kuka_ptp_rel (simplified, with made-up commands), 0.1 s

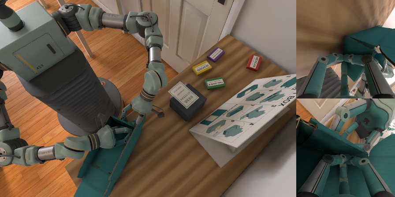R joints 69 21 -67 83 -99 49 -163, 605 100 32, 22 87 -44, 88 1 47, 4, tips 0 5 139, -11 11 138, -9 -4 145. L joints 90 43 -93 83 -71 65 -24, 587 116 29, 9 -72 -69, 80 -36 48, 11, tips 0 0 138, 3 -10 141, -23 -18 144. Torso joints 203. Base. Camera 854 57 804, -37 23 -90, 65 76 -7

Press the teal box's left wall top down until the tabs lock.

R: PTP_REL {A1 -0.09, A2 -0.07, A3 -0.01, A4 -0.14, A5 0.04, A6 -0.05, A7 -0.15}
R: GRIP(25.0)
R: SET_thumb({thumb_x 0.0, thumb_y -3.3, thumb_z 2.7})
R: SET_index({index_x 3.8, index_y 2.8, index_z 4.2})
R: SET_middle({middle_x -4.1, middle_y 2.6, middle_z 5.6})
L: PTP_REL {A1 -0.03, A2 0.00, A3 0.00, A4 0.03, A5 -0.01, A6 -0.05, A7 0.02}
L: GRIP(30.4)
L: SET_thumb({thumb_x 0.0, thumb_y 1.8, thumb_z 0.8})
L: SET_index({index_x 2.5, index_y -1.8, index_z 1.4})
L: SET_middle({middle_x -2.7, middle_y -1.6, middle_z -0.1})
